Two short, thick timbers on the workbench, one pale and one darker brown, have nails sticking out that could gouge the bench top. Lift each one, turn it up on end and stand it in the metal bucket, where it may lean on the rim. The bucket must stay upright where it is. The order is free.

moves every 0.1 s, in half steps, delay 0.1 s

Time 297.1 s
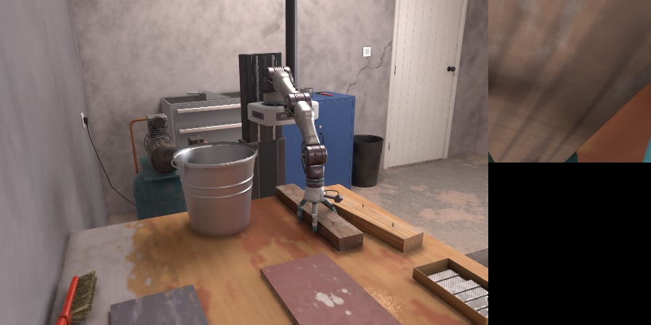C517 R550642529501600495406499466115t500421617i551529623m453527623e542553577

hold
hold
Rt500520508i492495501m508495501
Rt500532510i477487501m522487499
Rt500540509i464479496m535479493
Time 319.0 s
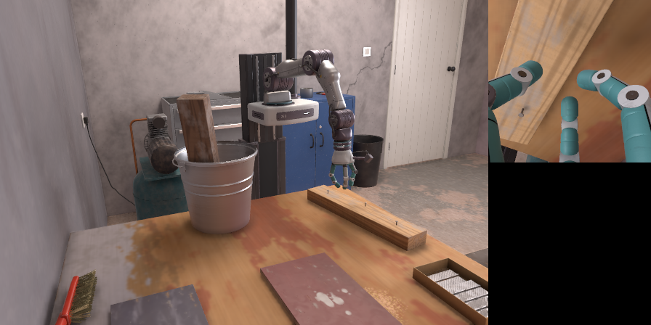C517 R577618546505599490412499453028t500469623i512507623m484509623e560516583

Rt500505500i495497500m504498500
Rt500505500i495497500m504498500
Rt500505500i495497500m504497500
Rt500505500m504497500
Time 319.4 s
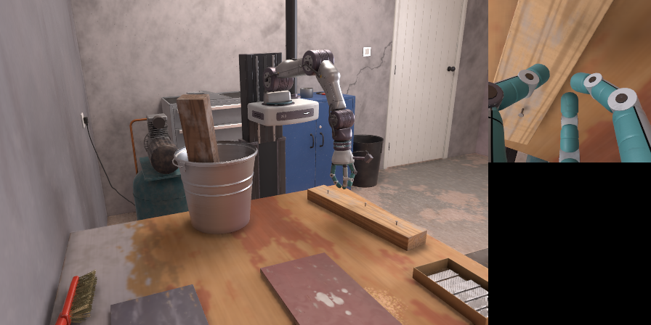C517 R577618546505599490412499453017t500476623i506504624m489507623e560516583

Rt500505500m505497500
Rt500505500m505497500
Rt500505500m505497500
Rt500505500m505497499
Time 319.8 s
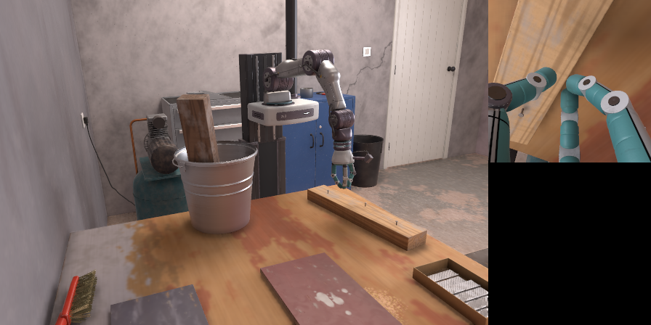C517 R577618546505599490412499453007t500482623i504502624m493504624e560516583

Rt500505500
Rt500501500i505503499m497502499
R502508501504500501500t500488500i518510499m483510499
R506518500507498504500t500477500i526515499m473515499
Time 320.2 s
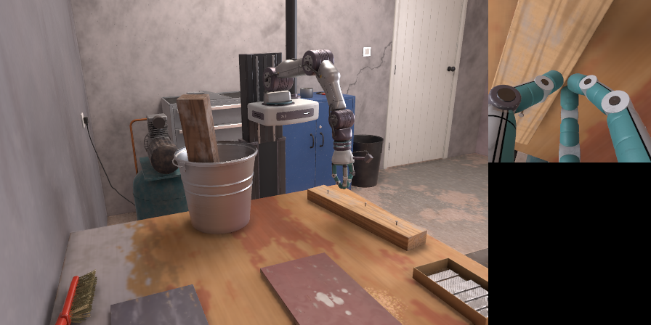C517 R577618546505599490412499453004t500487623i505503624m494504624e560516583

R508524499509496505500t500471501i534520500m467519500
R510528501509496505500t500462499i536521499m465520499
R510526501509498505500t500462497i537521496m465520496
R507520501507498504500t500460488i536521488m464521488
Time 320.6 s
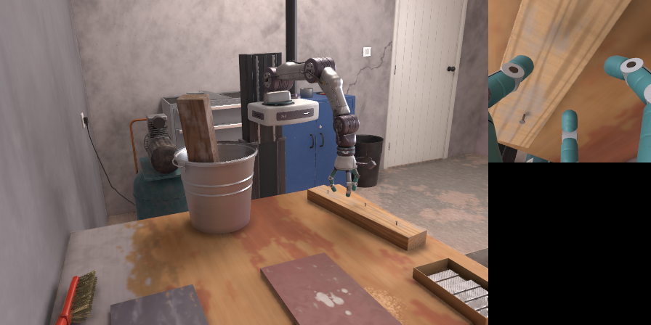C517 R579623546502600497413500451075t500455625i538522625m462522625e561524583

hold
R497502500t500485491
Rt500495497
Rm498501498
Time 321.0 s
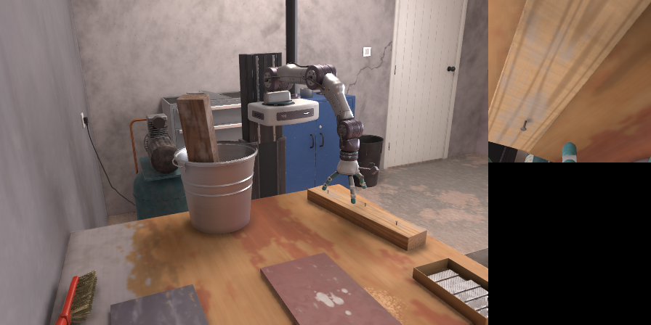C517 R581626546500600500413500450119t500417614i572542614m428542615e562529582

hold
Rt500500499
R499500502
R499514502
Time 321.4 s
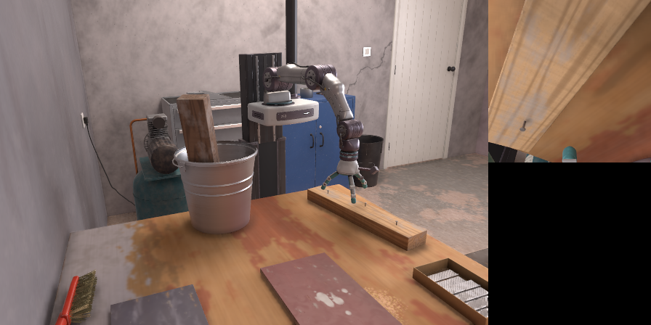C517 R580626546500600500413500450119t500415613i574543613m426543613e562529582

R499530502
R497544500
R497548500
R497546500
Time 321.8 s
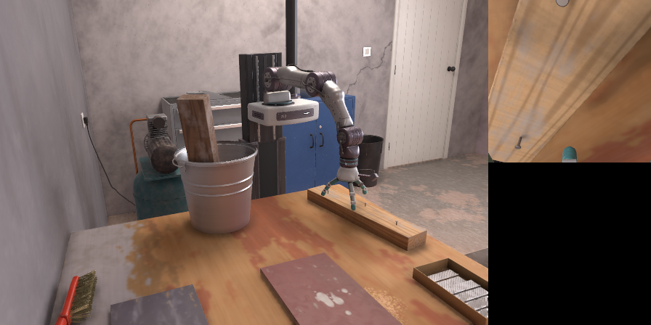C517 R581633546500600500413500450119t500415612i574543613m426543613e562535582

R497540503
R497532503
R499524502
R497514500
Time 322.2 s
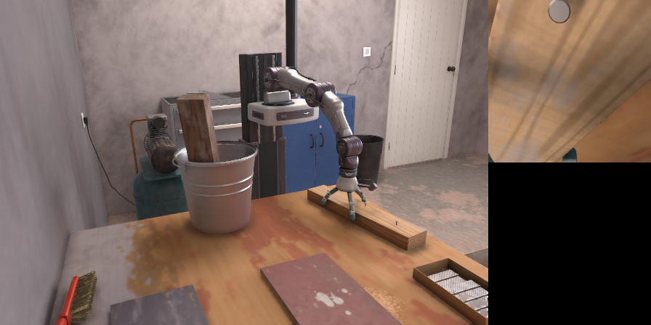C517 R581641546500600500413500450119t500415612i574543613m426543613e562544583

hold
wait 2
Rt500504504i496498503m504498503
hold
Rt500505504
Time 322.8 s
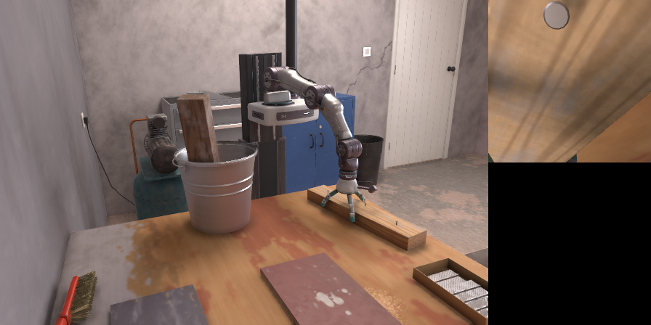C517 R581642546500600500413500450119t500415613i573542613m426542613e562546583

Rt500506504i494497504m505497504
Rt500506504i495497504m505497504
Rt500505503i495497504m505497504
Rt500504502i496498503m505497503
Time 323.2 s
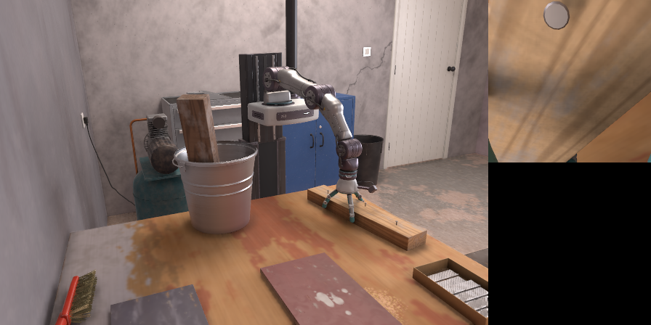C517 R581642546500600500413500450119t500422618i568539617m432539617e562546583

Rt500499499i495497504m505497504
Ri495497503m505497503
R499500502i494497503m505497503
Ri493496503m506496503
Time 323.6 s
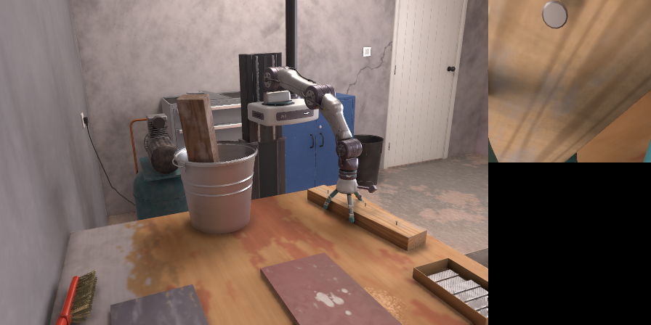C517 R580642546500600500413500450119t500423618i564537621m436537620e562546583

Ri495497502
hold
Ri494497501m503498501
Rm505497500
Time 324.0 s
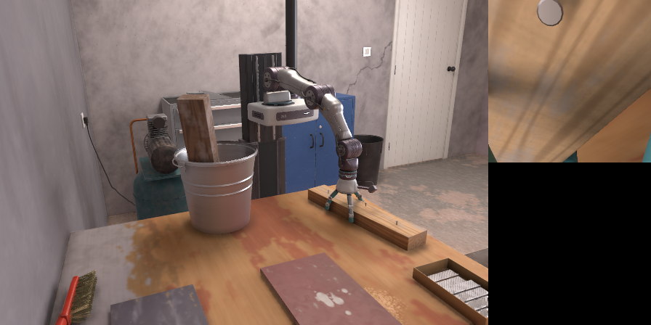C517 R581642546500600500413500450119t500422618i559534623m440535623e562546583

Ri495497500m505497500
Ri496498500m505497500
Ri496498500m505497500
Ri495497500m505497500
Ri495497500m501500500
Ri495497500
Ri495497500
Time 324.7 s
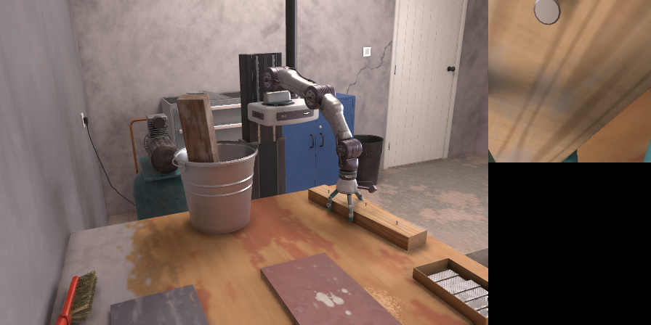C517 R581642546500600500413500450117t500421617i550529623m448530623e562546583

Ri495497500
Ri494497500
hold
Ri494496501
Rt500522508i487492501m513492502
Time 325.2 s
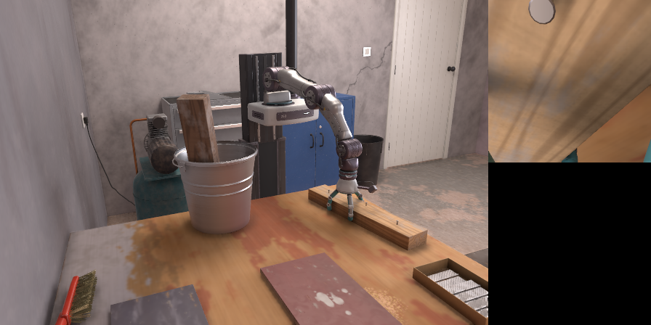C517 R581642546500600500413500450116t500421617i547527622m448530623e562546583

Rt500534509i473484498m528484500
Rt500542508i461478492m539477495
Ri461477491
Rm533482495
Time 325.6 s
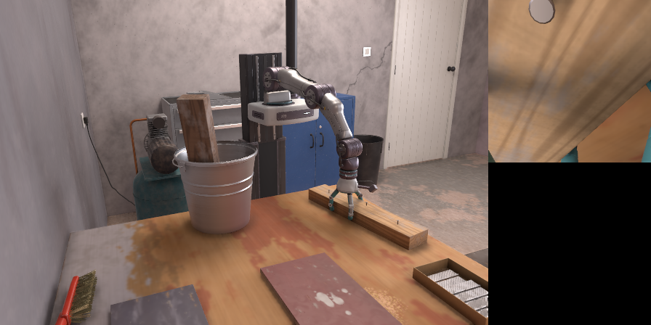C517 R581642546500600500413500450100t500428619i542524624m457525624e562546583

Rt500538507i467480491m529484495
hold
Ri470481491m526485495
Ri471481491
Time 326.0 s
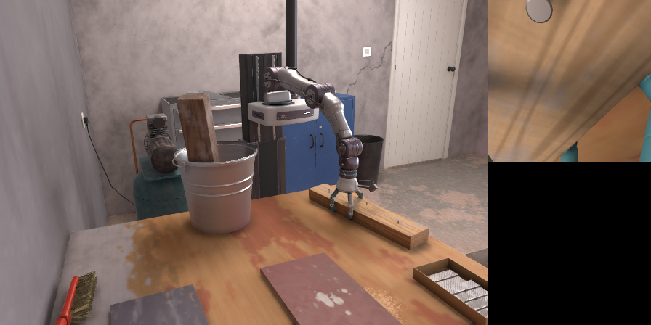C517 R581641546500600499413500450095t500425617i537521624m462522625e562546583

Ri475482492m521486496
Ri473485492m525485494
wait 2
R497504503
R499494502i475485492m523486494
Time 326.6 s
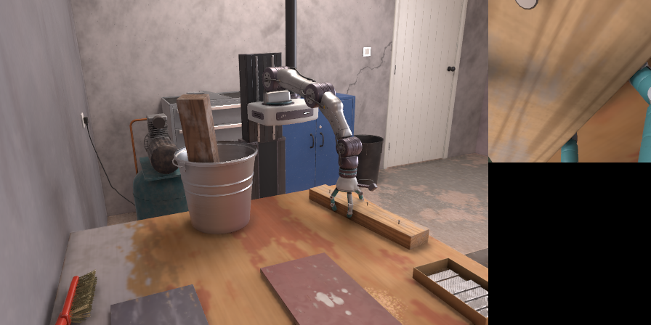C517 R581641546500600499413500450092t500421616i534519623m465520625e562545583

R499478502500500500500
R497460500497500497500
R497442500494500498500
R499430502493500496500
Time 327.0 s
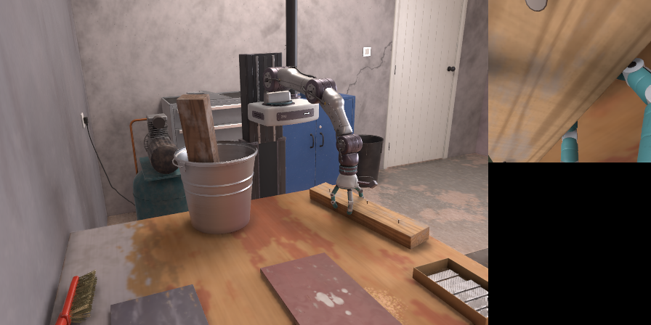C517 R581637546500600499413500450087t500423617i532518624m468519625e562539582

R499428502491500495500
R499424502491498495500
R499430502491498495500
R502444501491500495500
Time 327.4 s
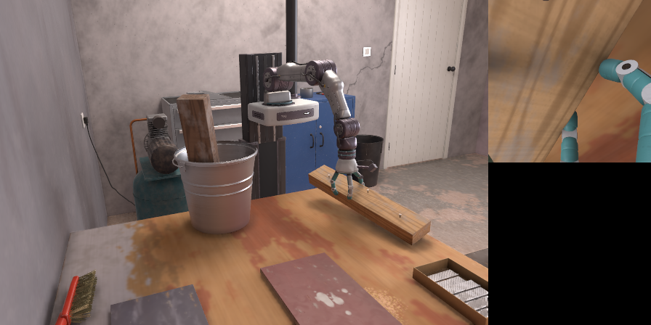C517 R580623546503600493413499450084t500423617i528516624m468519625e562523583

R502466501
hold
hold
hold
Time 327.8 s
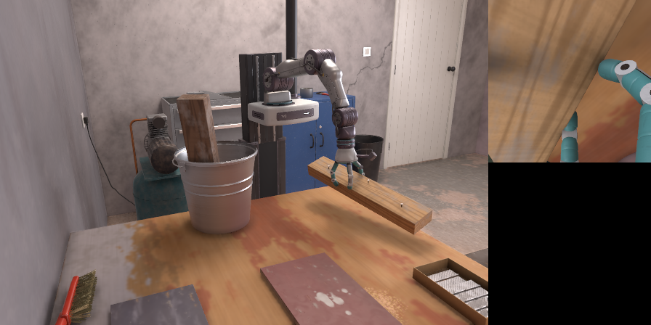C517 R580616546505599490413499450084t500423617i528516624m468518625e561516584

R497504503498502499500
R492514504
R487526503498504499500
R487534503500504500500
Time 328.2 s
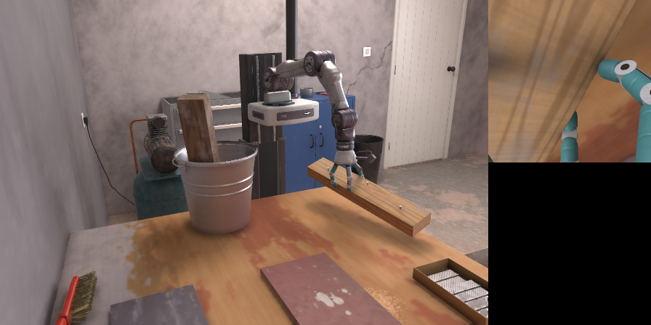C517 R579618546505599490413499451084t500423617i528516624m468518625e561517584

R487542503
R490540502498502499500
R493536505
R495532503
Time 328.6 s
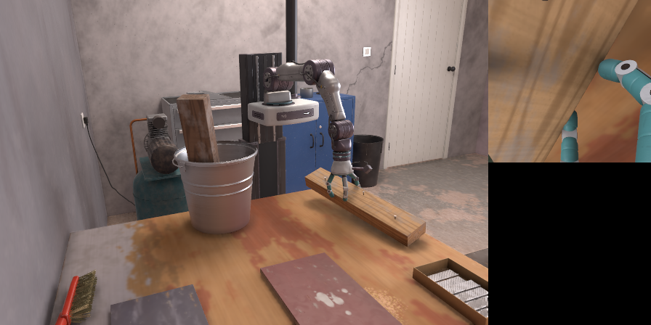C517 R577628546504599490412499452084t500423617i528516624m468519625e560525582

R496522502
R497512503
R499504504
R499498504503502500500
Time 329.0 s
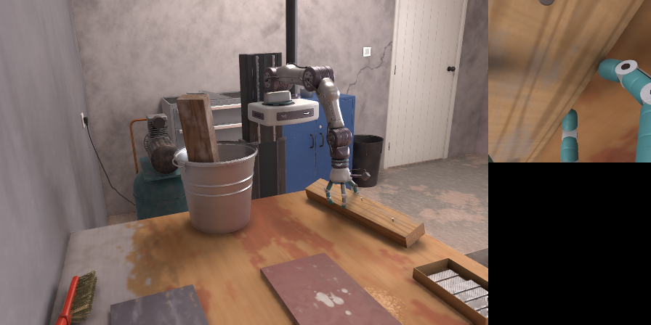C517 R576634546505599489412499452084t500423617i528516624m468518625e560530581

hold
hold
R499500502504502501500t500541509
Rt500526509i494497499m506496499
Rt500508504i524514499m478513498
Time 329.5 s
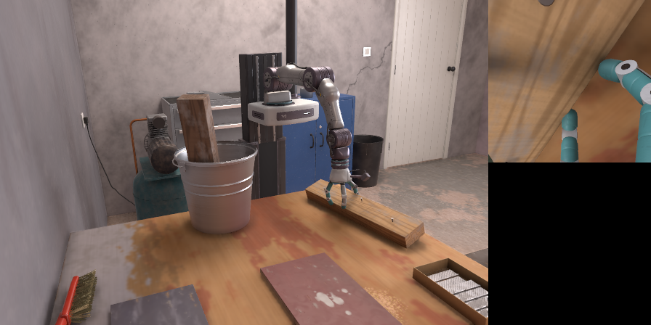C517 R576634546505599489412499453084t500423617i528516624m468518625e560531581

Rt500495498i541523492m460523489
Rt500491495i546526486m459524485
Rt500488492i532518485m471516485
Rt500494496i513508492m489506492
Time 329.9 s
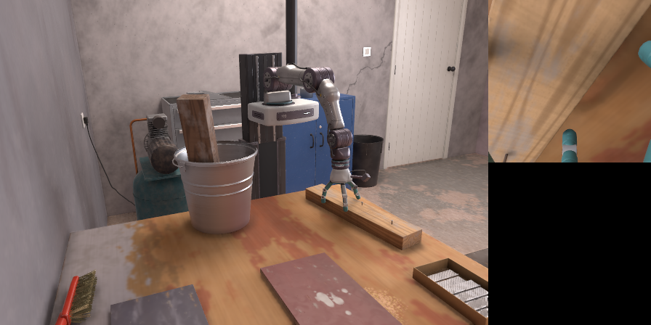C517 R576634546504599490412499453119t500420616i562536620m436537619e560531581

Rm498501498
Rt500501500i499500500
Rt500501500
hold
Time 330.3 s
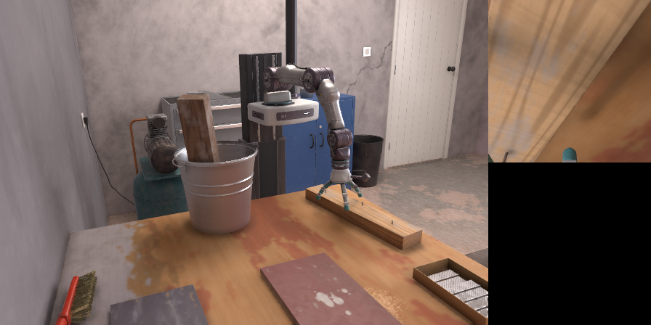C517 R576634546504599491412499453119t500414612i574543612m425543612e560531581

hold
Rm501500500
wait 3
R503506503504498501500
R509512505509498505500
R512524507512498505500
R511532509510498506500
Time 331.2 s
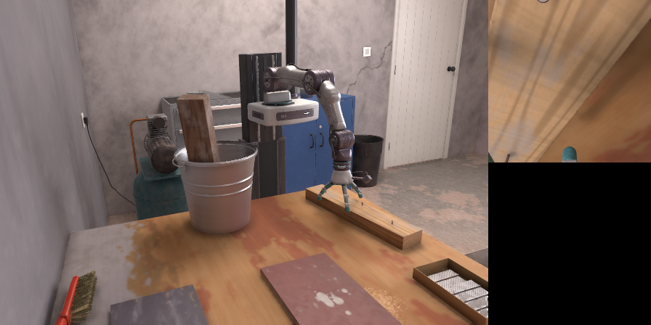C517 R577635546503600494412500452119t500414612i574542613m426543612e561534581

R506532505507498504500
R500526503
R499514502
R499504502
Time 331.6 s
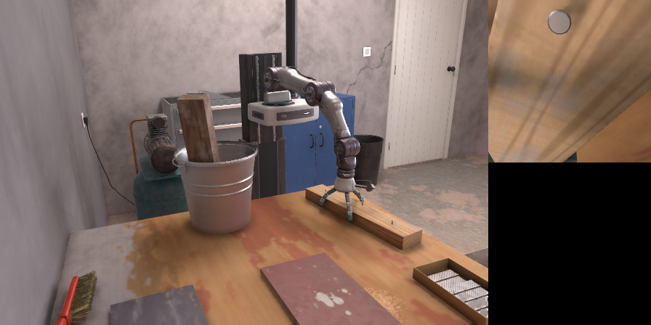C517 R579642547500600500413500451119t500414612i574542613m426543612e562544582

hold
hold
Rt500507505i494497505m506497505
Rt500513509i489494509m511494509
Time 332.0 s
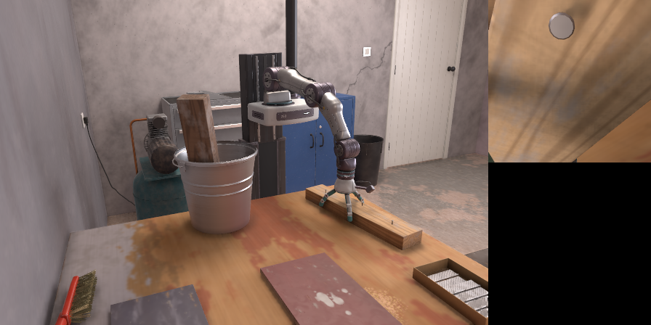C517 R579643548500600500413500451119t500414612i574542613m426543612e562544583

Rt500513508i489494508
Rt500511506i489494507m511493507
Rt500498499i488493505m513493505
Rt500496498m512493504
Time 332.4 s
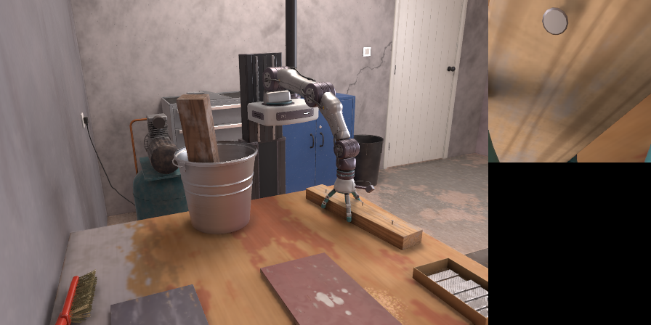C517 R579642547500600500413500451119t500426620i564537620m436537620e562544583

Ri491495503
Rt500499499i493496501m507496501
Ri494497501m506497501
Ri495497500m505497500
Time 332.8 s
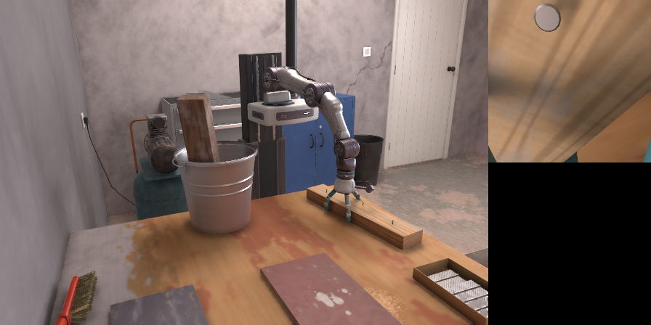C517 R579643547500600500413500452119t500421617i555532623m446531623e562544583

Rt500511506i494496502m506497502
Rt500522509i480488503m519489502
Rt500532509i466480500m533481499
Rt500534508i462478497m537478496
Ri466480496
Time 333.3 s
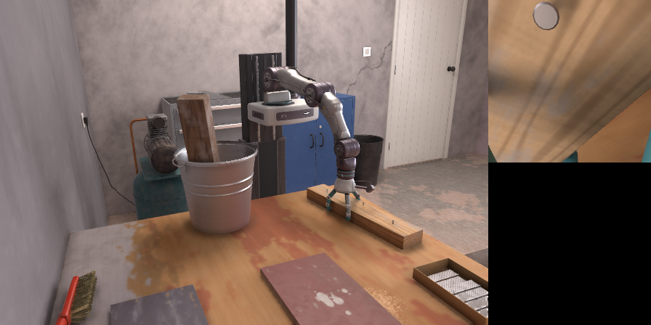C517 R579642547500600500413500452108t500426620i548527624m454527624e562544583

Rm531481495
Ri470481496m530481496
Rt500533508i471481496m529481496
Rt500532508i473482497m527482496
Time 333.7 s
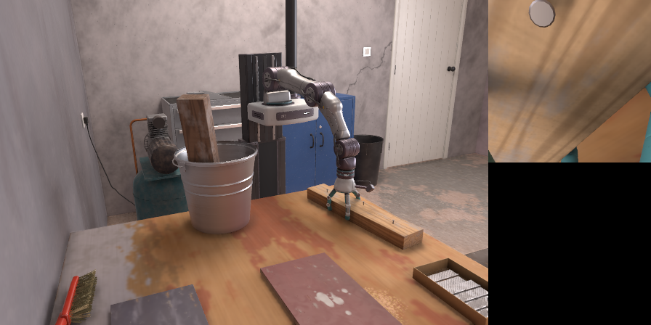C517 R579642547500600500412500452103t500425619i544525625m457525625e562544582

Rt500531508i475482497m525482497
Rt500529508i477483498m523483498
Rt500526508i481484499m519484498
R499500502t500525508i482485499m518485499
R499494502t500525508i484485499m516485499
R499488502t500524508i485485499m515485499
R499480502i486485500m514485499
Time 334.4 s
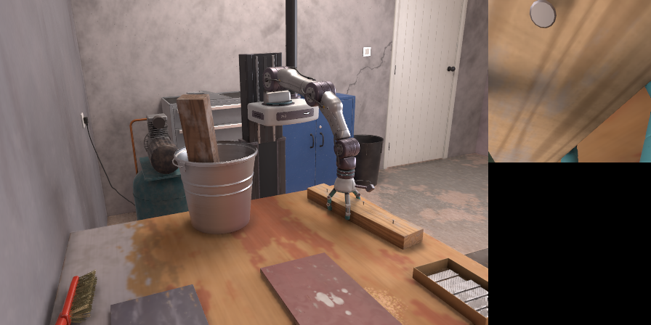C517 R579642548500600500413500452103t500425619i544525625m457525625e562543582

R498472499498498499500t500523508i489486500m512486499
R498466499497498497500t500521507i494488500m506488500
R497462500494500498500t500517506i500491500m499492500
R499458502494500498500t500512505i506495500m494495500
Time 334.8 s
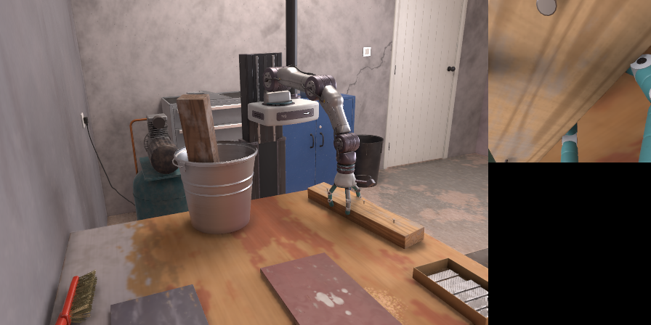C517 R579636547501600498413500451095t500428620i540523625m461522625e562538582

R499462502494500498500t500508504i509499500m491498500
R499470502494500498500t500505502i500500499m500500499
R499478502494500498500t500506499i508504498m492505498
R497482500
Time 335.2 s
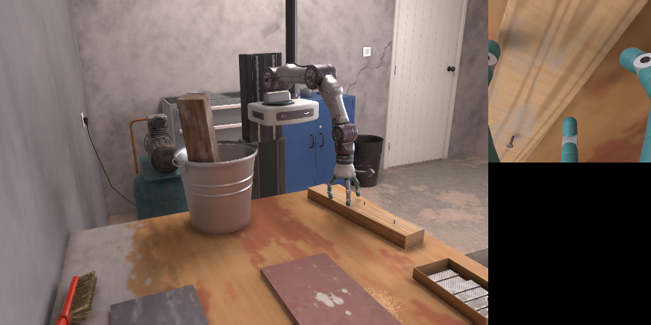C517 R579629547503600494413500451093t500437624i542524625m458524625e562528582

R497488500498500499500
hold
hold
hold
R504500498t500490500i510506500m490506500
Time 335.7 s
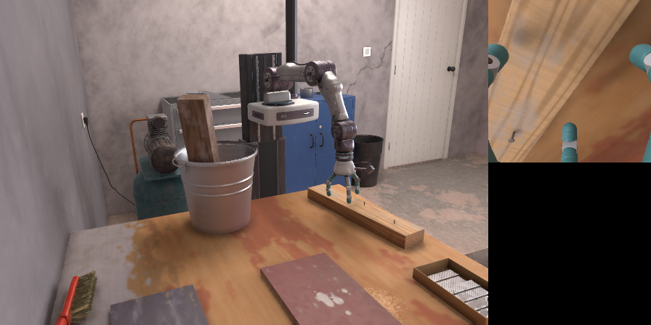C517 R579627547504600492413499451100t500443623i549528624m451528623e562525582

R509502495504500501500t500480495i520512493m480512493
R515506492506500502500t500468484i529517484m471517484
R518512491506500502500t500475484
R514522496t500485488
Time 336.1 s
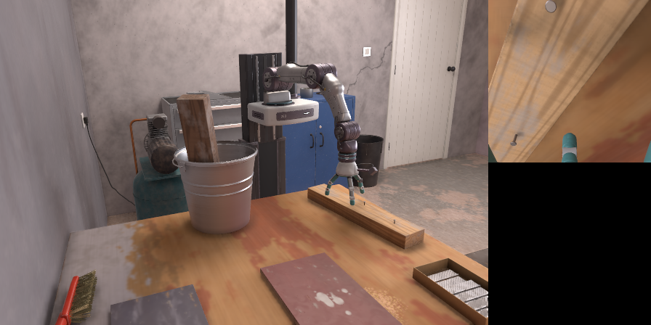C517 R581628546503600495413500451119t500423618i567539619m433539618e563529583

R506532500502500501500
R500536500
R499536502
R499532502
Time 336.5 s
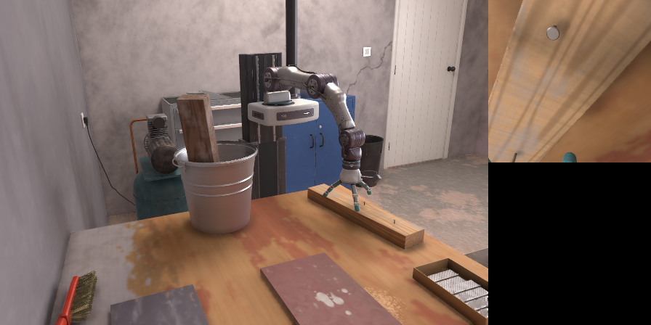C517 R584634545501600497413500451119t500408607i580546608m421546609e564538583

R497528500
R497522500
R497518500
hold
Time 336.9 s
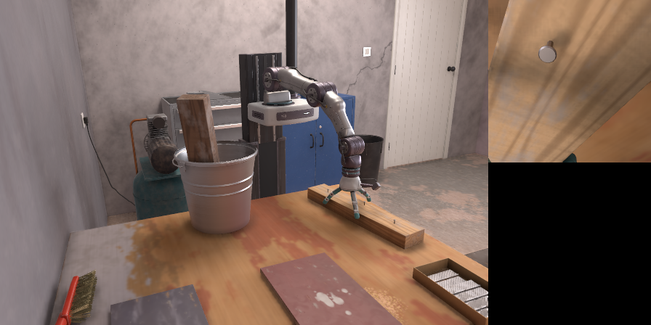C517 R584641545501600497413500451119t500408607i580546608m421546609e563545583

R499502502
hold
hold
Rt500506505i496497503m505497503
hold
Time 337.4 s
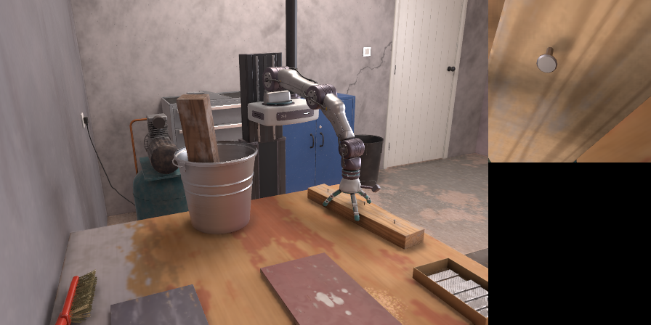C517 R584642545502600497413500451119t500408607i580546608m421546609e563546584

Rt500506505i495497503m505497503
Rt500505504i495497503m505497504
Rt500505504i495497504m505497505
Rt500504503i495497504
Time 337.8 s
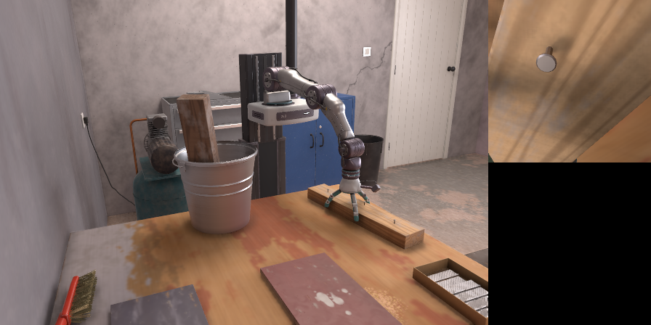C517 R584642545502600497413500451119t500415612i574543612m427542613e563546584

Rt500504503i495497504m505497504
Rt500504503i496498504m507496505
R499500502t500504503i496498503m507496505
Rt500504503i496497503
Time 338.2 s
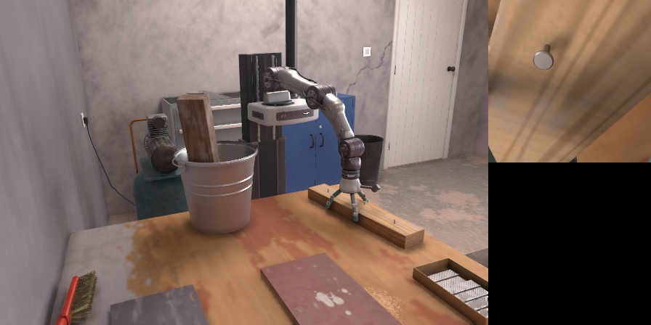C517 R584642545502600497413500451119t500420616i569540616m431540617e563546584

Rt500504503i494497504m506497504
Rt500504502m506497503
Rt500501501i496497503m506496504
Rt500499499i495497503
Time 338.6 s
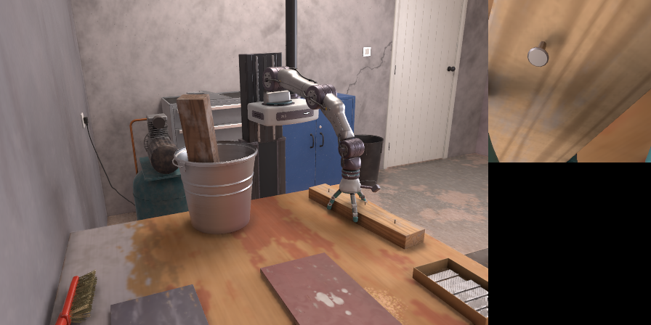C517 R584642545502600497413500451119t500424619i565538620m436537620e563546584

Ri495497503m505497502
Ri495497502m506497501
Ri495497502m505497501
Rm501500500
